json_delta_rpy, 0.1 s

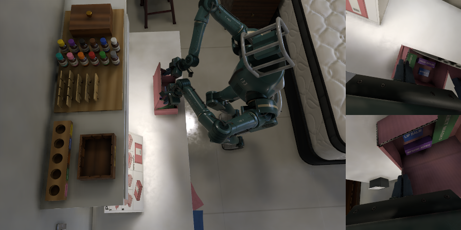R 527 -98 135, 72 -6 -70, 11 99 3, 3. L 528 100 163, 43 2 -90, 12 -99 3, 2. Base. Camera 524 692 1514, -2 -35 -93, -100 4 1

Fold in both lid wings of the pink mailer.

{"right": {"position": {"x": -2.8, "y": -0.4, "z": -3.6}, "rotation": {"roll": 0.1, "pitch": -2.9, "yaw": -0.1}, "grip": 0.04}, "left": {"position": {"x": -4.1, "y": -0.2, "z": -3.9}, "rotation": {"roll": -0.1, "pitch": -2.8, "yaw": 0.0}, "grip": 0.04}}
